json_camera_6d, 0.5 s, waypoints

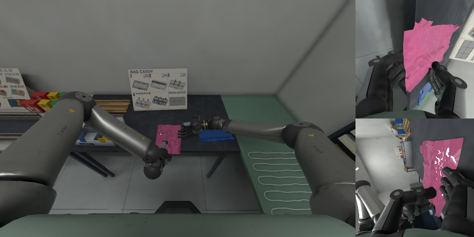R 3 60 739, -98 14 16, 21 64 74, 21, tips 0 27 111, 23 66 147, 0 66 147, -23 66 146. L -68 191 713, 13 -6 99, 1 -100 -6, 49, tips 0 47 145, 23 -25 147, 0 -19 147, -23 -19 147. Base. Head 0 49. Camera 1431, 0 -66 -75
{"right": {"position": [0.003, 0.060, 0.739], "rotation": [0.001, -0.756, 0.654, 0.212, 0.639, 0.739], "gripper": 0.021, "thumb": [0.000, 0.027, 0.111], "index": [0.023, 0.066, 0.147], "middle": [0.000, 0.066, 0.147], "ring": [-0.023, 0.066, 0.146]}, "left": {"position": [-0.068, 0.191, 0.713], "rotation": [-0.991, -0.016, 0.131, 0.008, -0.998, -0.063], "gripper": 0.049, "thumb": [0.000, 0.047, 0.145], "index": [0.023, -0.025, 0.147], "middle": [0.000, -0.019, 0.147], "ring": [-0.023, -0.019, 0.147]}, "base": [0.000, 0.000, 0.000], "head": [0.000, 0.852]}

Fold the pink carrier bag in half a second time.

{"right": {"position": [0.003, 0.064, 0.743], "rotation": [0.002, -0.755, 0.655, 0.213, 0.641, 0.738], "gripper": 0.021, "thumb": [0.000, 0.027, 0.111], "index": [0.023, 0.066, 0.147], "middle": [0.000, 0.065, 0.147], "ring": [-0.023, 0.066, 0.146]}, "left": {"position": [-0.069, 0.195, 0.709], "rotation": [-0.991, -0.017, 0.129, 0.009, -0.998, -0.063], "gripper": 0.039, "thumb": [0.000, 0.038, 0.145], "index": [0.023, -0.018, 0.147], "middle": [0.000, -0.017, 0.147], "ring": [-0.023, -0.017, 0.147]}, "base": [0.000, 0.000, 0.000], "head": [0.001, 0.852]}
